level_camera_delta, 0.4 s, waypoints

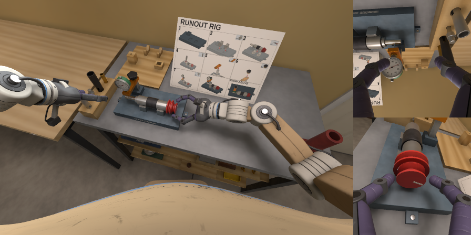R 3 510 348, -84 41 35, 26 -25 93, 53, tips 0 -35 146, 0 34 147. L -282 391 320, 16 79 59, -96 -1 27, 69, tips 0 43 146, 0 -43 147. Base. Head -1 59. Camera 1402, 0 86 51, 100 0 0

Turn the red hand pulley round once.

R501501501424500529501t500500500i500500500 L500500500500500500501t500501500i500500500 E500500
